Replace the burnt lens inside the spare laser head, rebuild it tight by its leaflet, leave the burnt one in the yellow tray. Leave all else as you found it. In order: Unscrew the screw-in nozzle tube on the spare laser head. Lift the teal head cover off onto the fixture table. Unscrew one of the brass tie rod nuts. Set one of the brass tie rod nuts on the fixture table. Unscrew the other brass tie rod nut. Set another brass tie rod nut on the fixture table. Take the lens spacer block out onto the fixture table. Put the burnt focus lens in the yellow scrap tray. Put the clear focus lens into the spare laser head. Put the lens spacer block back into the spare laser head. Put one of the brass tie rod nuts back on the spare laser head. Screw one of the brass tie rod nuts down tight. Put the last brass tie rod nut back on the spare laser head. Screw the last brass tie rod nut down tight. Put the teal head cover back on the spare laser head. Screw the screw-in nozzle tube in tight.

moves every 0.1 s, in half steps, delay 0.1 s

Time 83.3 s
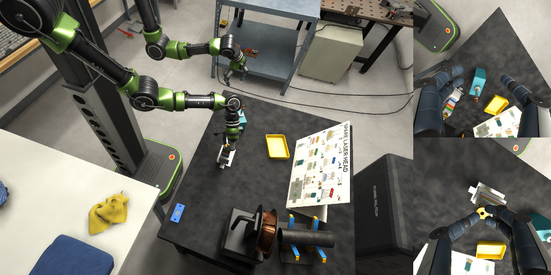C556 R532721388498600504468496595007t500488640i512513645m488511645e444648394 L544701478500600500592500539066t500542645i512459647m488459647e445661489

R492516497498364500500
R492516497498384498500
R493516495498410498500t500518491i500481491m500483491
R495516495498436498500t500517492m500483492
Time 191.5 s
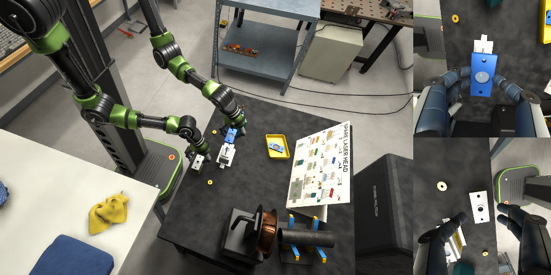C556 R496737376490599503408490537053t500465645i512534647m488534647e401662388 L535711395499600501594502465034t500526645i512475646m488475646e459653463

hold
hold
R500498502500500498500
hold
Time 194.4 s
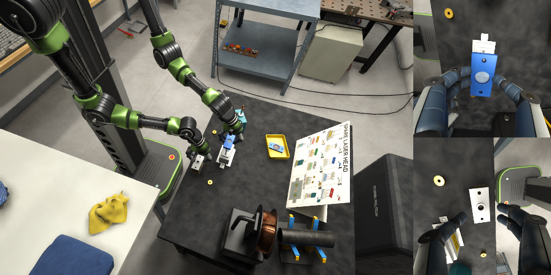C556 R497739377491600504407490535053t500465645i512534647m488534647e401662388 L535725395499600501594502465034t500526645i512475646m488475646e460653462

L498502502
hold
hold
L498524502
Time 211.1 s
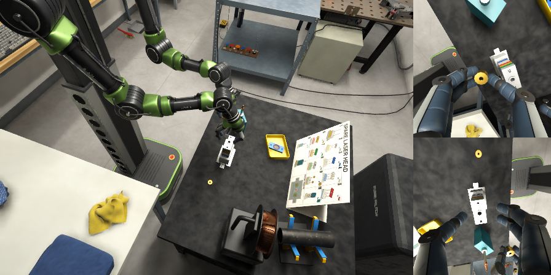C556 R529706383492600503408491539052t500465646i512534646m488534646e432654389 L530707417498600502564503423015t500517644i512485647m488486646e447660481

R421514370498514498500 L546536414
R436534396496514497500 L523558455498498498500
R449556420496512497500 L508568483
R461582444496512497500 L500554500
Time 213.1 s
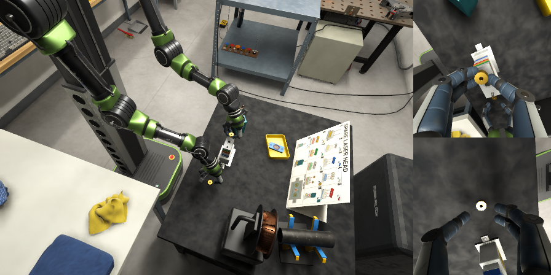C556 R512749355497600502418497558042t500470646i512529646m488529647e422658382 L538722402498600502566502425015t500517644i512485647m488486646e460655469

Rt500502500i500497500m500498500 L498514502
hold
hold
hold
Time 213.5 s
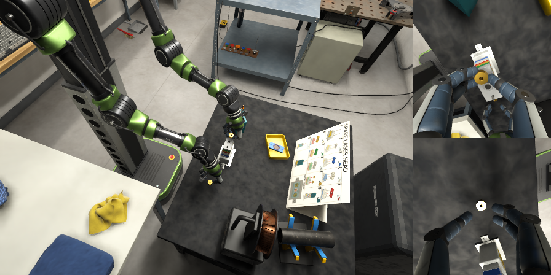C556 R512749355497600501418497558035t500473645i512526646m488526646e422658382 L538724403498600502566502425014t500517644i512485647m488486646e460654469

hold
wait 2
R502500500
hold
Lt500488496i500514495
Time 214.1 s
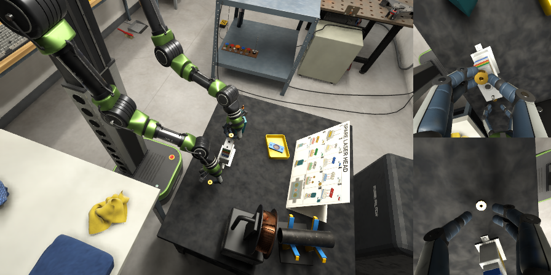C556 R512749355497600502418497558036t500473646i512526646m488526646e422658382 L538724403498600502566502425014t500517644i512485647m488486646e460654469

hold
hold
L498502502500526500500t500477489i500522489m500518492
L498504502502556500500t500465478i500532482m500528485
L497504504502592500500t500462475i500534480m500531483
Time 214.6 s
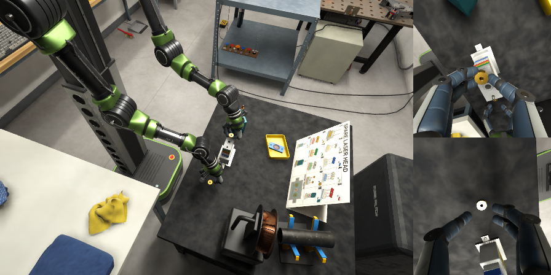C556 R513749355497600501418497558036t500473646i512526646m488526646e422658382 L538724403498600502563503423014t500517645i512485646m488487646e460654469

L497502504500618500500t500462475i500534480
L497502504500636500500t500463476
L499502504498646502500i500535480
L499502504498650502500
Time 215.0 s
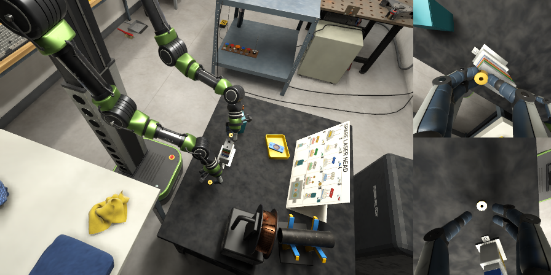C556 R512749355497600502418497558036t500473646i512526646m488526646e422658382 L537724403501600505498505400012t500516644i512486646m488488645e469650466

L500502502498652502500
L500502502498652500500
L500502502496652497500
L500502502497652495500
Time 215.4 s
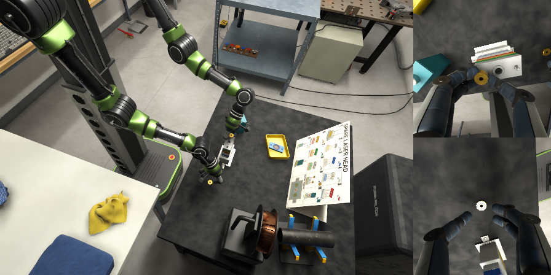C556 R512749355497600501418497558036t500473646i512526646m488526646e422657382 L537724403504600503429505430012t500516644i512486646m488488645e479642460

L499502504497652492500
L500500502499652490500
L498502502502652488500
L498502502506652489500
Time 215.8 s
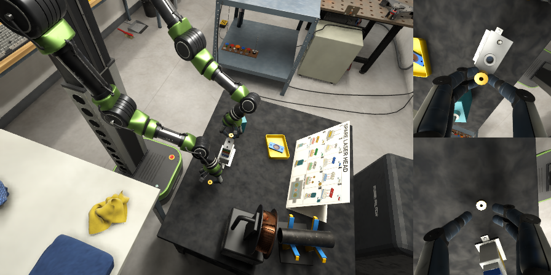C556 R512749355497600501418497558036t500473646i512526646m488526646e423657382 L537724403509599495403510521012t500516644i512486646m488488645e487630449

L498502500507652491500
L500502500511652495500
L500500498514652498500
R498500500 L500500498516652502500
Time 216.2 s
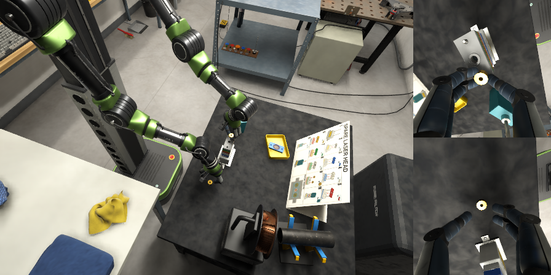C556 R513749355497600501418497558036t500473646i512526646m488526646e422657382 L538724404507599491445511583012t500516643i512486646m488488645e484631446

L498502498514654504500
L498502498510654503500
L496502497506654501500
L496502499502652498500
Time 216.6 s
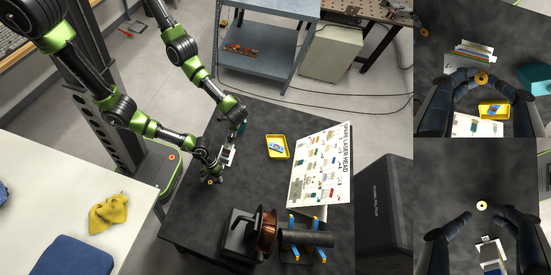C556 R513749355497600502418497558036t500473646i512526646m488526646e422658382 L538724403498600495540505591012t500516643i512486646m488488645e473640449

L496502499503652496500
L494502501501652496500
L494502501501652496500
L496502501499640496500
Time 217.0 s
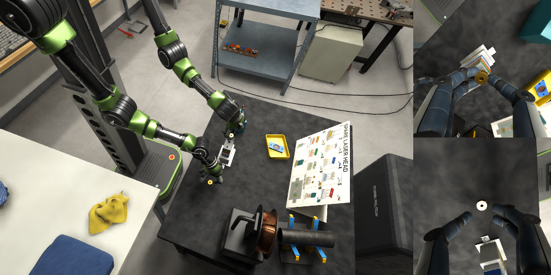C556 R513749355497600502418497558036t500473646i512526646m488526646e422658382 L538724403495600499593505538012t500516643i512486646m488488645e465649457

L495502503499622496500
L495502503499594496500
L497502504498570498500i500535479
L497502504498544498500
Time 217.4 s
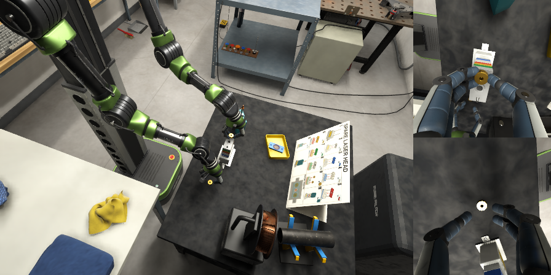C556 R512749355497600502418497558036t500473646i512526646m488526646e422658382 L538724403497600502592504461012t500516643i512486646m488488645e460654466

hold
hold
hold
hold
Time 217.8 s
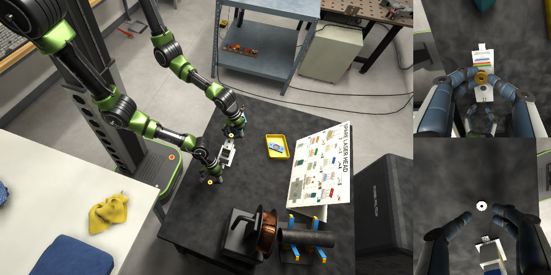C556 R512749355497600502418497558036t500473646i512526646m488526646e422658382 L538724403498600502586503448012t500516643i512486646m488488645e460654467

L497500504t500476488i500523489m500518492
L497498504t500496499i500504499m500503499
L497496504t500501500i500499500m500499500
L499494504500496500500t500502500i500498500m500498500
L499490504500474500500t500502500i500497500m500497500
